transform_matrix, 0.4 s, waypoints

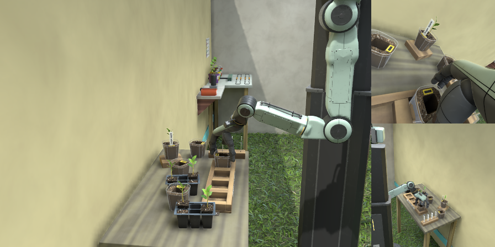R 147 -414 82, 0 0 -100, -39 -92 0, 101, tips 20 -4 148, 31 116 150, 8 116 150, -14 48 78. Base. Camera 1457 215 633, -82 -51 -27, -52 85 -3
matrix: 0.922 -0.388 0.000 0.147 -0.388 -0.922 0.002 -0.414 -0.001 -0.002 -1.000 0.082; gripper: 0.101; thumb: 0.020 -0.004 0.148; index: 0.031 0.116 0.150; middle: 0.008 0.116 0.150; ring: -0.014 0.048 0.078
base: 0.000 0.000 0.000

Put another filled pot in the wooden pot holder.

matrix: 0.911 -0.413 0.006 0.156 -0.413 -0.911 -0.006 -0.421 0.008 0.003 -1.000 0.136; gripper: 0.102; ring: -0.014 0.049 0.079
